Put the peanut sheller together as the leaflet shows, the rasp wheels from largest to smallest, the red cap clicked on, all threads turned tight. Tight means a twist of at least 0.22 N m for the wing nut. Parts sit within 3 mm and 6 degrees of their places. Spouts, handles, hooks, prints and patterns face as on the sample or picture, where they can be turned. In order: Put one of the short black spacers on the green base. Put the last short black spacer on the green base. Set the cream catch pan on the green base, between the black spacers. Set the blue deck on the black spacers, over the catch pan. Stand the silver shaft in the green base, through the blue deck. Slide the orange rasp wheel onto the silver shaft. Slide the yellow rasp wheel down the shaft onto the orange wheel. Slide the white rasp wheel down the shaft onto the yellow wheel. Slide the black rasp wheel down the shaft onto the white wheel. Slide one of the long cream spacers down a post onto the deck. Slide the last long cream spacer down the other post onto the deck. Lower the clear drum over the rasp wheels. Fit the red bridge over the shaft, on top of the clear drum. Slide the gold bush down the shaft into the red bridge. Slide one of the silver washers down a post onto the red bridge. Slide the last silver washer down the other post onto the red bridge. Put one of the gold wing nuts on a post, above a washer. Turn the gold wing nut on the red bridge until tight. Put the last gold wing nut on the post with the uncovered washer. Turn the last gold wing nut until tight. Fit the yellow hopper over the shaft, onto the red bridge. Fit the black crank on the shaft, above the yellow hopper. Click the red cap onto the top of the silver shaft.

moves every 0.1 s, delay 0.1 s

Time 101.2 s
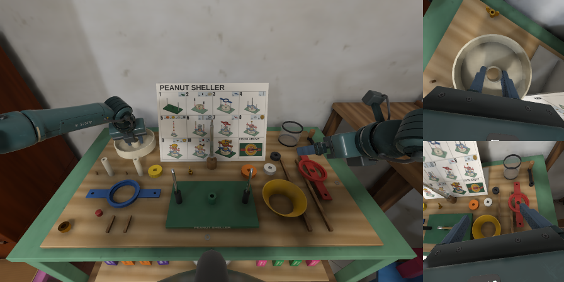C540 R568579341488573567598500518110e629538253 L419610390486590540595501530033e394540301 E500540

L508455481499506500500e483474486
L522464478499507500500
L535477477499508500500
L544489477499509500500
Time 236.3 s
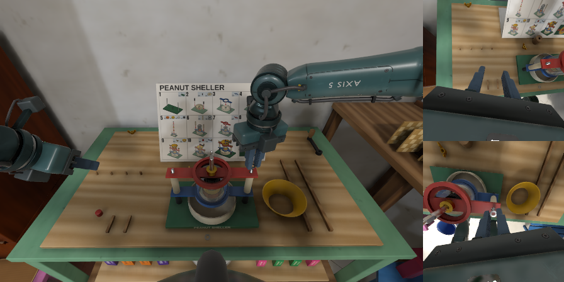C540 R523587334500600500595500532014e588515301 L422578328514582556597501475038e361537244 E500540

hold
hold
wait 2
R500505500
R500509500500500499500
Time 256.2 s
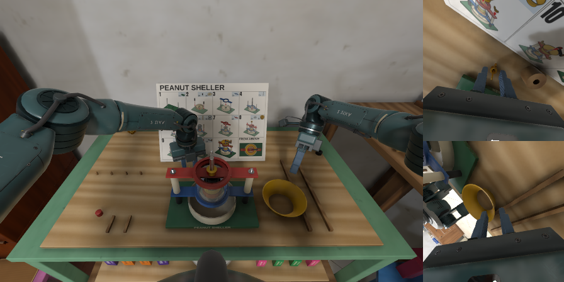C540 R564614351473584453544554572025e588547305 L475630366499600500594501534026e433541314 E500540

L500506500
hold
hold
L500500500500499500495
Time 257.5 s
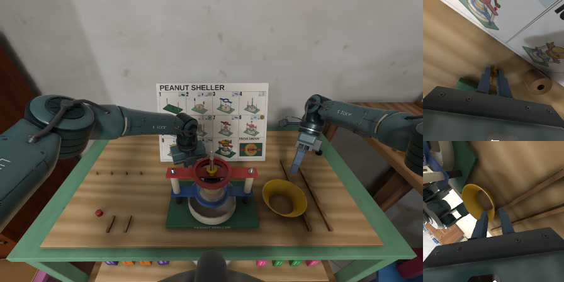C540 R564614351473584453544554572025e588547305 L475632366499600500594501534015e434541315 E500540

L499476496500503500500
L498469491500506500500
L498462486500509500500
L498459482500511500500
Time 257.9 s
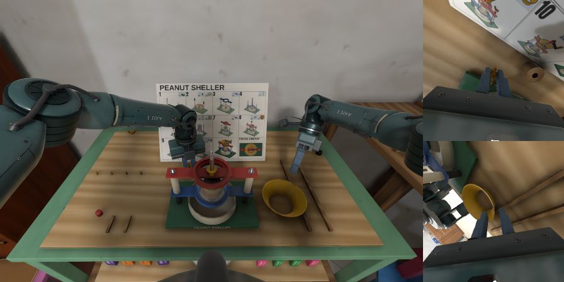C540 R564614351472584453544554571025e588547305 L474620363499600501596500529015e428530314 E500540

L497458478500513500500
L496458476499514500500
L495460474499513500500
L494462471499513501500e481470485
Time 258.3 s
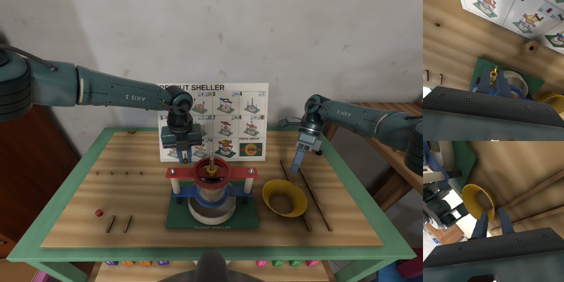C540 R564614351472584453544554571025e588547305 L473602354500600501600500509015e419517309 E500540

L494464468499514501500
L493467467499514500500
L493475468499513500500
L493484472499511500500
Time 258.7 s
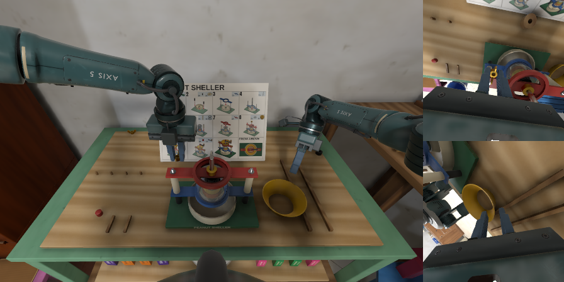C540 R564614351472584453544554571025e588547305 L470587340500600501599501489015e410506302 E500540

L496497483500506500500
L499507494
L500508500
hold
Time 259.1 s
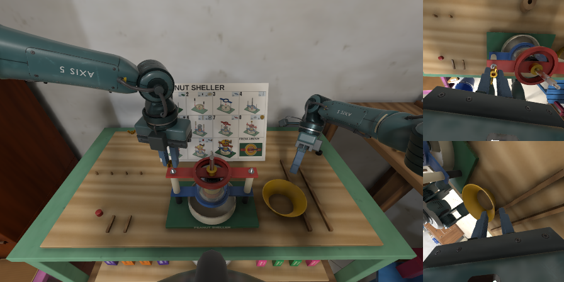C540 R564614351472584453544554571025e588547305 L469586334499600501598501481015e407506300 E500540

L500501500
hold
hold
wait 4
L500503500
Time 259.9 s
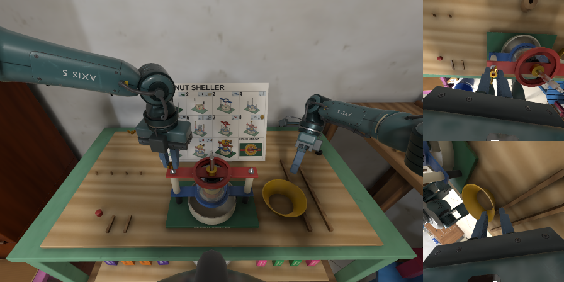C540 R564614351472584453544554572025e588547305 L469587334500600501598501481015e407506301 E500540

L500507500499501500500
L500508500
L500506500
L500505500
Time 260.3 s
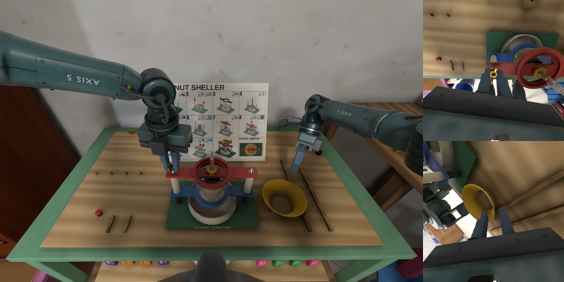C540 R564614351472584453544554572025e588547305 L469589334500600500598500480015e408508301 E500540

L500505500
hold
hold
L500501501500519500500
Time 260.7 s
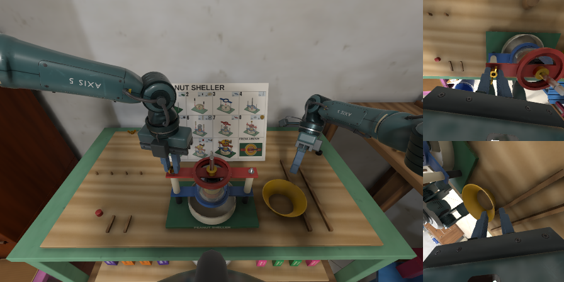C540 R564614351472584453544554572025e588547305 L469590334500600500598500480015e408508302 E500540

L500501501500538499500e497505501
R500500500 L500501501500546499500
L500501501500547500500
L500501501500547500500
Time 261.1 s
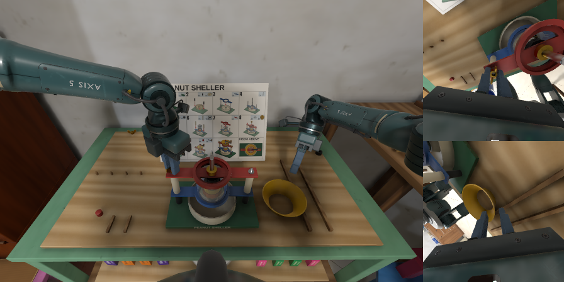C540 R564614351473584453544554572025e588547305 L469591334499600500568500427015e406511302 E500540

L500501501500547499500
L500501500500547499500e498506501
L500501500500547499500
L500501500500547500500
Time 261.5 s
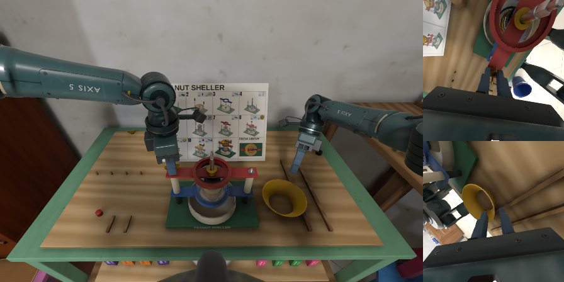C540 R564614351472584453544554572025e588547305 L469591334500600500506500400015e405514303 E500540

L500501500500547500500
L500501500500547499500
L500501500500544499500e498504500
L500501500500527500500
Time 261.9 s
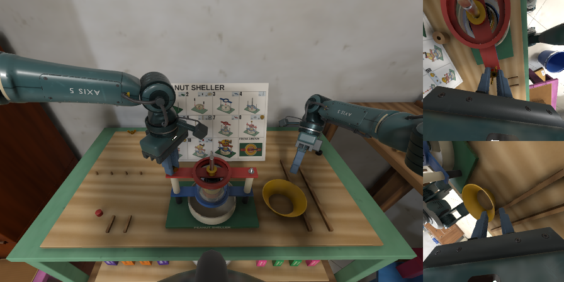C540 R564613351473584453544554572025e589547305 L469591334500600500441500419015e404517303 E500540

L500501500500510500500
hold
hold
L500501500500500500525
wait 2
L500501500500499500500
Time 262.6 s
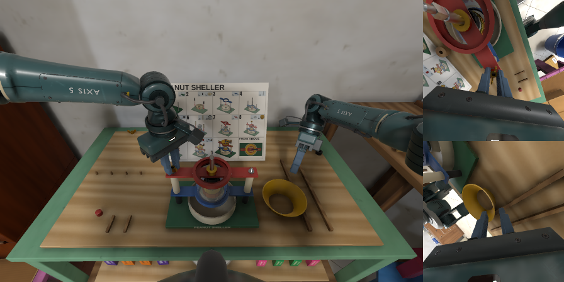C540 R564613351472584453544554572025e589547305 L469590334500600500434500425015e404517303 E500540

hold
hold
hold
hold
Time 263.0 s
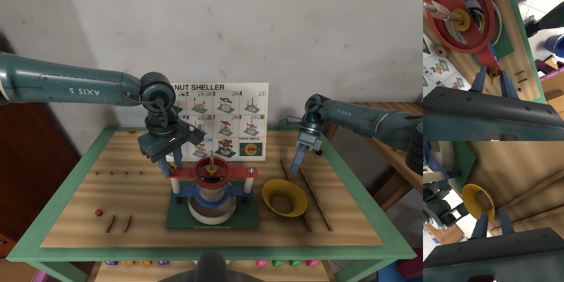C540 R564613351472584453544554571025e589547305 L469591334500600500434500425040e404517303 E500540

hold
hold
L494498511500492500500
L490496522501484500500
L493497524500481500500
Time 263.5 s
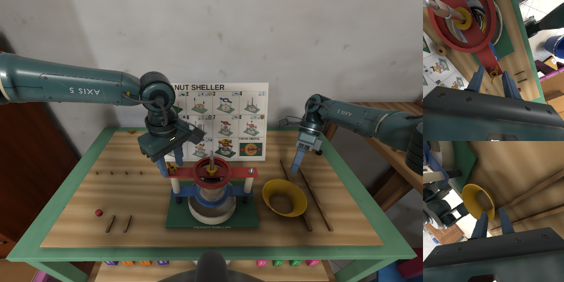C540 R564613351472584453544554572025e589547305 L468590336500600500438500422040e404517303 E500540

L501498520500481500500
L510498515500481500500
L517498509501481500500
L520499501501482500500
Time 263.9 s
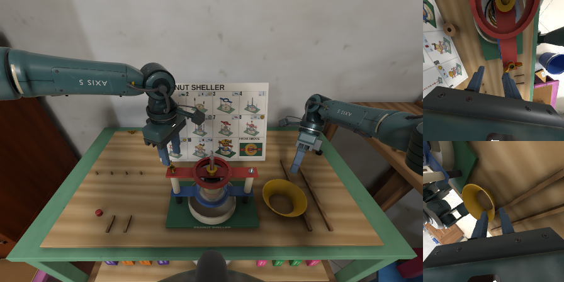C540 R564613351473584453544554572025e589547305 L469589345500600500466500406040e409517306 E500540

L519500493500482500500
L513500486500481500500
L505500483500481500500
L494500482500481500500e491490493
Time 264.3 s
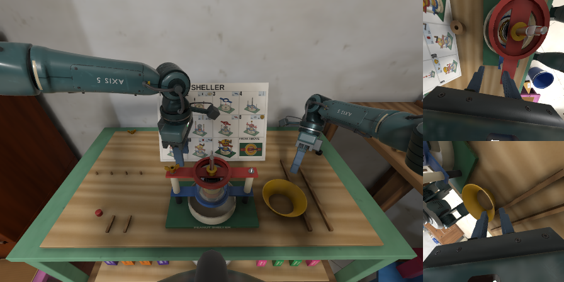C540 R564613351472584453544554571025e588547305 L475589341499600501493501400040e412515306 E500540

L485500482500481500500
L477500486500481500500
L472501492500481500500
L472501500499481500500
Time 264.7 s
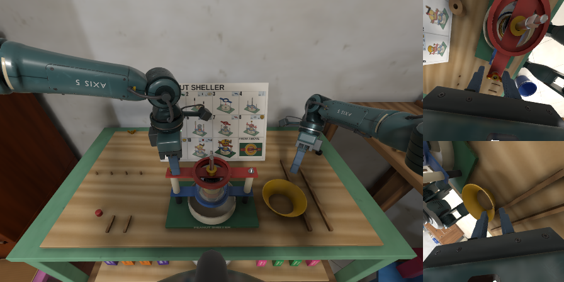C540 R564613351472584453544554571025e588547305 L469589335500600501522501402040e403512301 E500540

L477500508499482500500
L485500515500482501500
L494500518500481501500
L504500518500481500500
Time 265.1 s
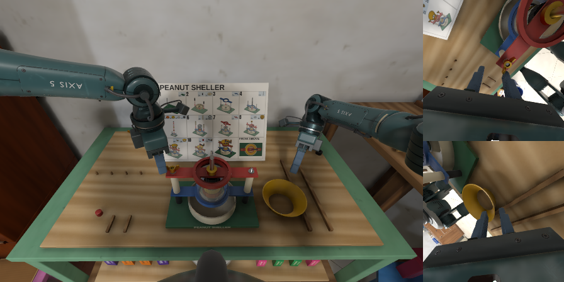C540 R564613351472584453544554572025e589547305 L460589339499600500548501412040e401513300 E500540

L512500516501482500500
L517500510501482500500
L520500503500481500500e518494507
L517501492500481500500
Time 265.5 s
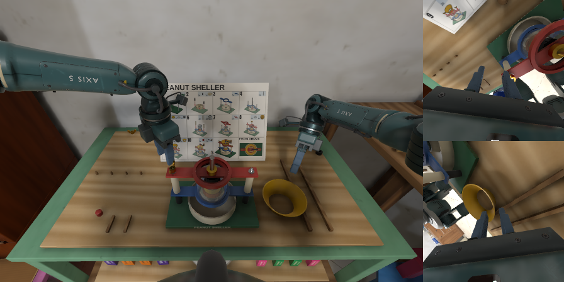C540 R564613351473584453544554572025e589547305 L465589344499600501571501429040e408512303 E500540

L511500484501481500500
L504500477500481500500
L496500473500481500500
L488500474500482500500
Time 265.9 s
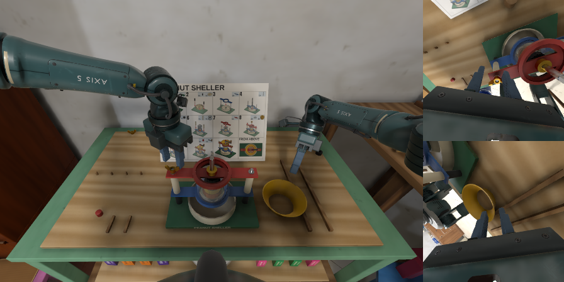C540 R564614351472584453544554571025e588547305 L469590337499600501588501452040e407509302 E500540

L482500478499482500500
L480500488500481499500
L480501497500481500500
L483501507499481501500
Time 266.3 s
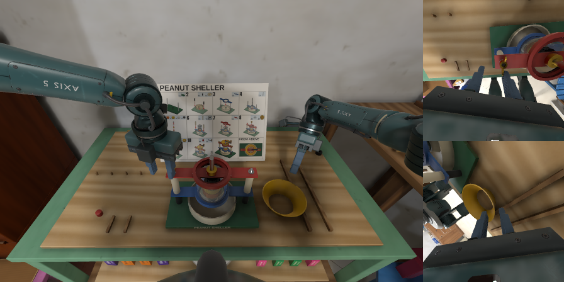C540 R564614351472584453544554571025e588547305 L462590329500600501598500479040e399507296 E500540

L488500515499481500500e500498498
L495500519500482500500e507498503
L503500520501482501500
L511500516500481500500
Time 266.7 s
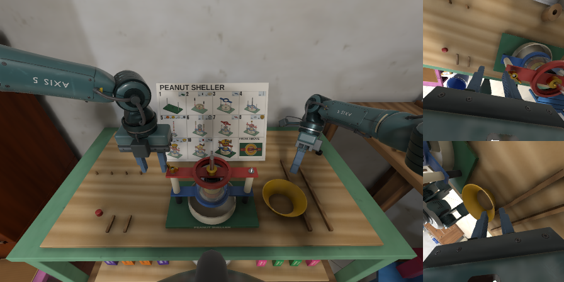C540 R564613351473584453544554572025e589547305 L458590335500600501600500507040e401506298 E500540

L516500508500481500500
L520500498501481500500
L521500489501481500500
L518500480500482500500
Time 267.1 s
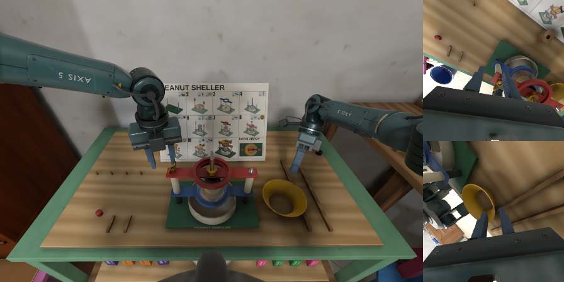C540 R564614351473584453544554572025e589547305 L464590338499600501595501532040e407505300 E500540

L513500475500482500500
L506500473500481499500
L498500476500481499500e493494493
L489501484499481500500e485503494
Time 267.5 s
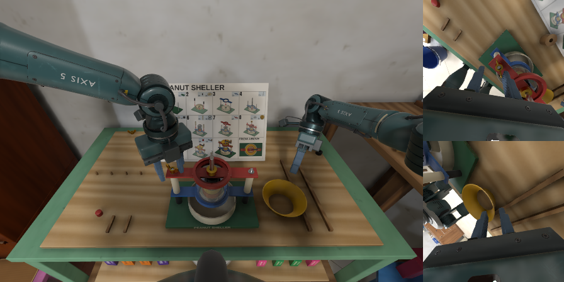C540 R564614351472584453544554571025e588547305 L469590327500600501580499560040e408500298 E500540

R500500500 L484501491499481500500e482504493
L481501500500481500500e480509494
L482500508500482500500e483510496
L486500515499482500500e492507499
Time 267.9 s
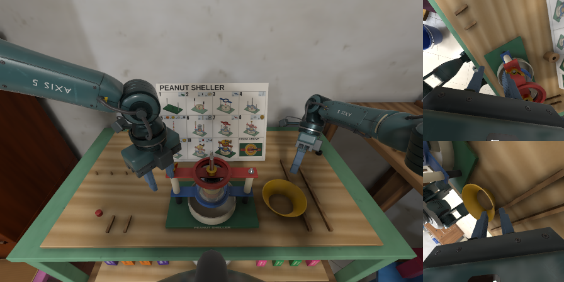C540 R564614351472584453544554572025e588547305 L464590324500600501563499578040e402503296 E500540

L494500519500481500500e502502502
L505500518500481501500
L514500515500481501500
L522500509501481500500
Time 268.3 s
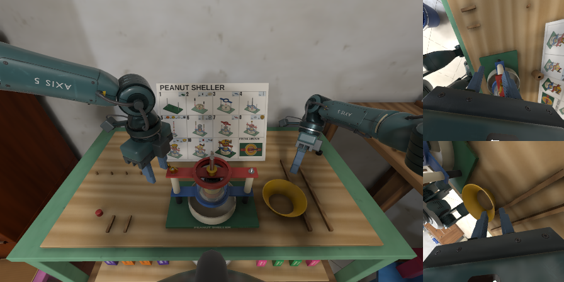C540 R564613351473584454544554572025e589547305 L462590332499600500535500594040e405504298 E500540

L527500502501481500500
L528500494500482500500
L524500491500483499500
L507502497500489499500
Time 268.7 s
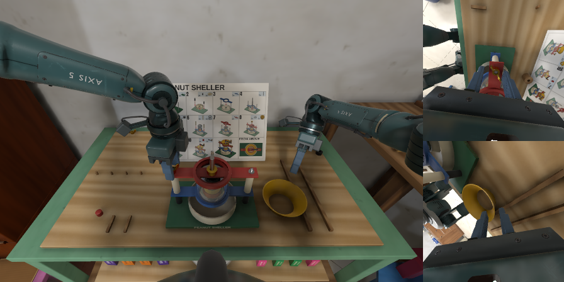C540 R564614351473584453544554572025e588547305 L473590331499600501508500600040e414502301 E500540

L490503505
L485503509500500500500
L489502507
L495501504
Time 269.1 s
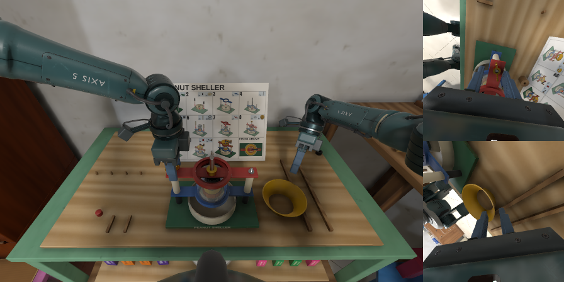C540 R564613351473584453544554572025e589547305 L470591333500600501502499600040e412503301 E500540

hold
hold
hold
L500500500500500500495
hold
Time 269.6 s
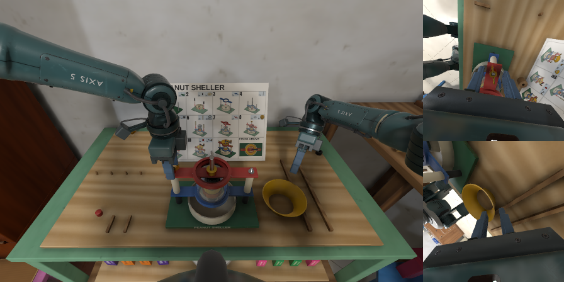C540 R564614351472584453544554572025e589547305 L469591334500600501502499600039e411503301 E500540

L500500500500500500495
L500500500500500500495
hold
L500500500500500500495
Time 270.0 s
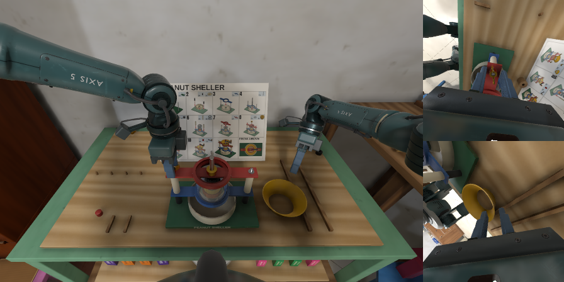C540 R564614351472584453544554572025e589547305 L469591334500600501502499600030e411503301 E500540

hold
L500500500500500500495
hold
L500500500500500500495
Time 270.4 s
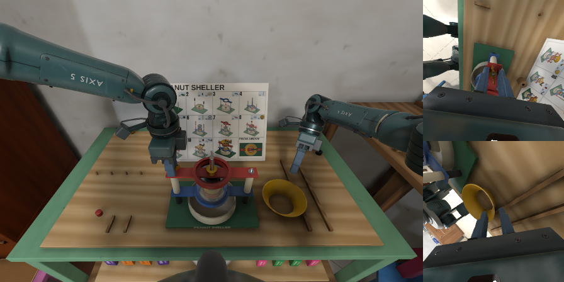C540 R564614351472584453544554572025e589547305 L469591334500600501502499600020e411503301 E500540

hold
L500500500500500500495
hold
L500500500500500500495
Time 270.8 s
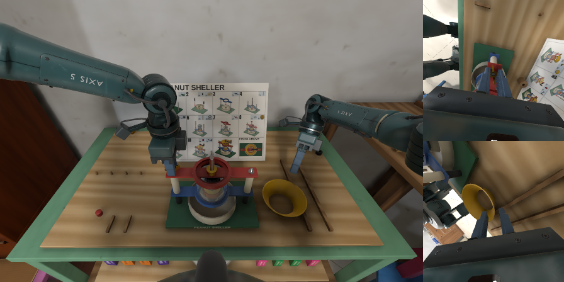C540 R564614351472584453544554572025e589547305 L469591334500600500502500600014e411503301 E500540

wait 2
L500500500500520500500
L500500500500540500500
L500500500500547500500
L500500500500547500500
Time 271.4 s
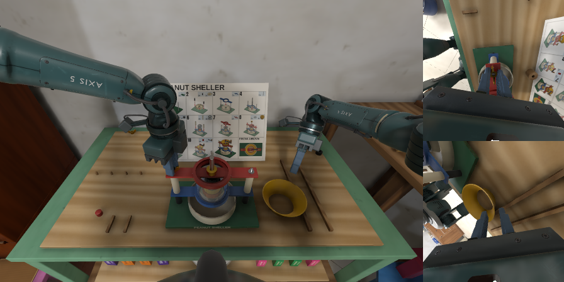C540 R564614351472584453544554571025e589547305 L469591334499600501547500588014e409506301 E500540

L500500500500547500500e495507501
L500500500500547500500
L500500500500548500500
L500500500500548500500
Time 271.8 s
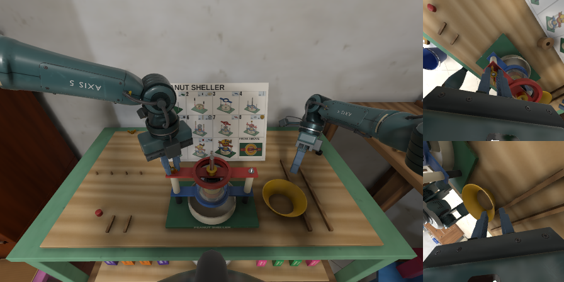C540 R564613351472584453544554572025e589547305 L469591334499600501593500537014e407510302 E500540

L500500500500548500500
L500500500500547500500e497506501
L500500500499547500500
L500500500499548500500
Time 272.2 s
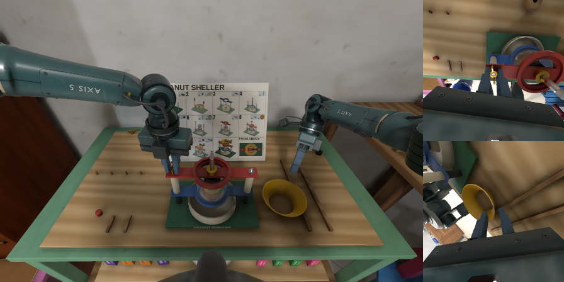C540 R564613351472584453544554572025e589547305 L469591334500600501597501476014e406512303 E500540

L500500500500548500500
L500500500500544500500e498505501
L500500500500528500500
L500500500500511500500
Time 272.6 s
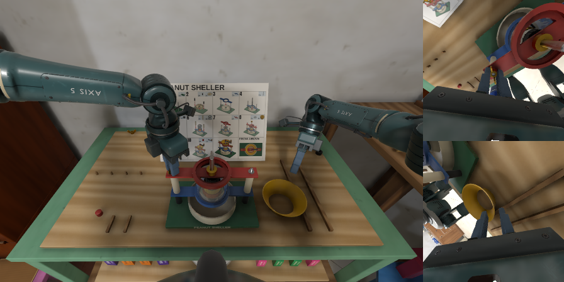C540 R564614351472584453544554572025e589547305 L469592334499600500561501421014e405516303 E500540

hold
hold
L500500500500506500500
L500500500500511500500
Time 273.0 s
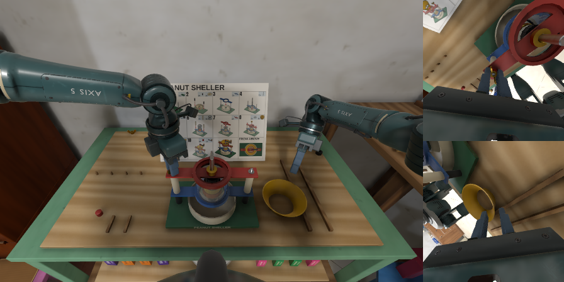C540 R564614351472584453544554571025e589547305 L469592334499600500557501418014e404516303 E500540

hold
L500500500500504500500
hold
hold
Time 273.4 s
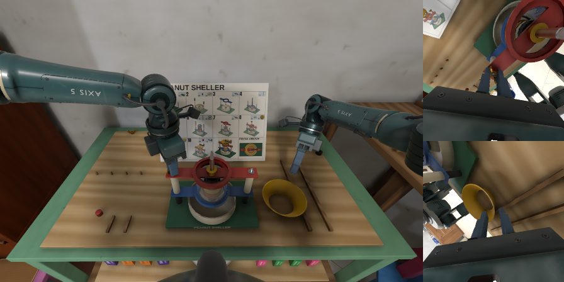C540 R564614351473584453544554572025e589547305 L469592334500600500552501414014e404516303 E500540

L500500500500501500516
hold
hold
hold
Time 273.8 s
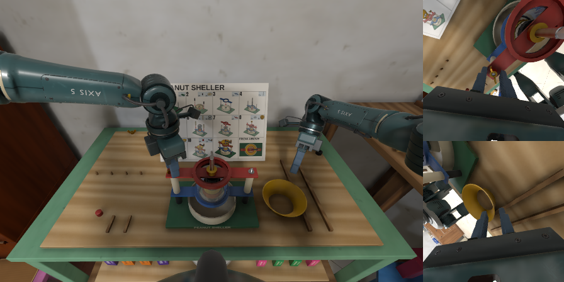C540 R564614351472584453544554572025e589547305 L469592334500600501551501414030e404516303 E500540

hold
hold
R501497498503502499500 L500492500
R502494495505504497500 L499484501
R503490493507506496500 L497478503501499500500
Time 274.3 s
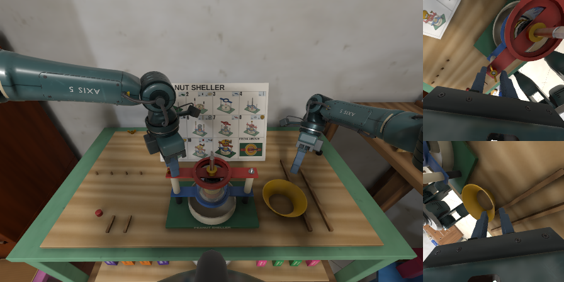C540 R564612350473586458547550572025e593544302 L469588334500600500551501414030e404515303 E500540

R503489492509508496500 L492479509503496500500
R503487490510510495500 L482490520505492501500
R503485489511511495500 L474502529508488501500e491498494
R503484489512512496500 L470509534510486501500
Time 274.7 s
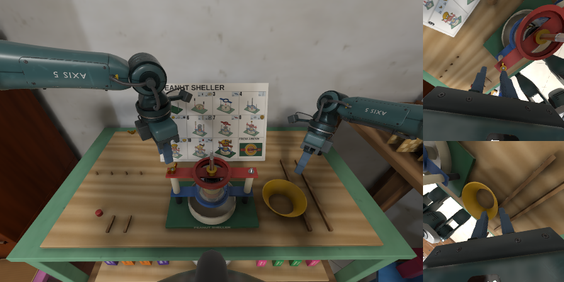C540 R565607346475594475561535571025e607537292 L462584342498600508560507420030e400513300 E500540

R504483488512512496500 L469510534510486501500
R504483488512512497500 L470510532510486500500
R503483489512512498500 L471509532511486499500
R503484489512512498500 L472508531511486499500
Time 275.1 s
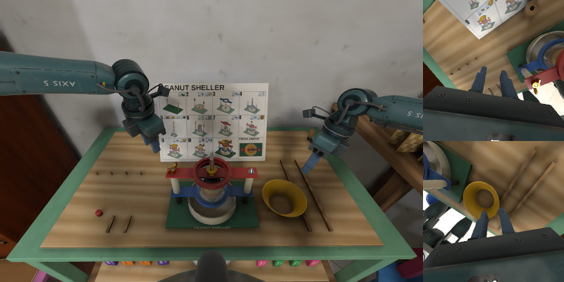C540 R567600341477597498575519564025e618533279 L449588356495597522576518437030e396516298 E500540

R503483488512512498500 L474508529510486499500
R504483488513512499500 L475508528510486498500
R504483489513512500500 L476508527511486497500
R504482489512512501500 L476507527511487497500e495506498
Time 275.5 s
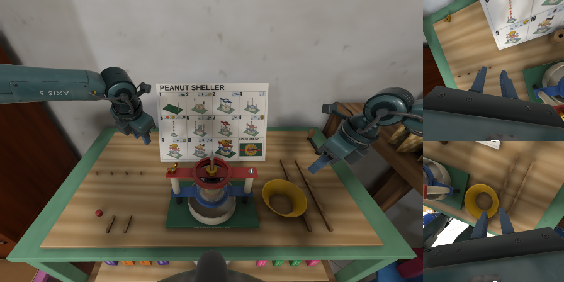C540 R568592336480596521586506551025e625533265 L438591369492593536587524458030e393519297 E500540

R504482489512512501500 L476508526511487497500e496505498
R503482489513511502500 L477507525511487496500
R503482489513511503500 L477507525511487495500
R503484490511510503500 L476507526512488495500
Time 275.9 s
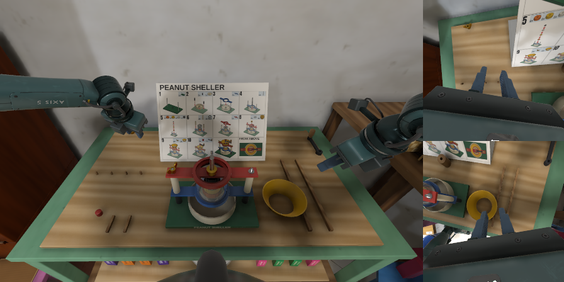C540 R570584331483589543593500536025e629535252 L427594380489587548595523480030e391522297 E500540

R503486492509508502500 L476507526512488495500
R503489493508506502500 L477507526511488494500
R502492494506505502500 L477506526511488494500
R501496497503503501500 L477506525512489494500
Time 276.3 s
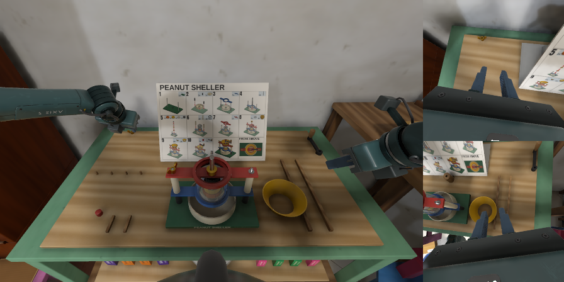C540 R571579328486582555596499526025e630538243 L417597391486579560599516501030e390528297 E500540

L477507525512490493500
L478507523511491493500
R500500500 L481505521510492494500
L486503516507493495500e504506503
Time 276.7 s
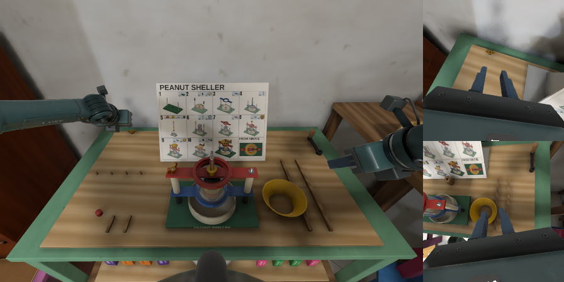C540 R571578328486582556597499526025e630538243 L407600401485569570598505517030e390534298 E500540

L491502510505496496500
L496501505503498498500
hold
hold
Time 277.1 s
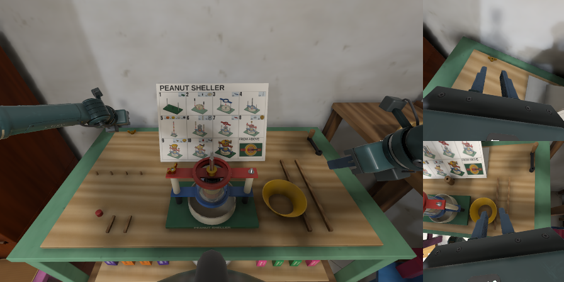C540 R571579328486582556597499526025e630538243 L405601404484567573598501521030e391536299 E500540

hold
R499500501 L499500500
R498500502 L496500498 B499500498
R496500503500499500500 L493500497500499500500 B500500495
R494500503500498500500 L491499495500498500500 B500500492
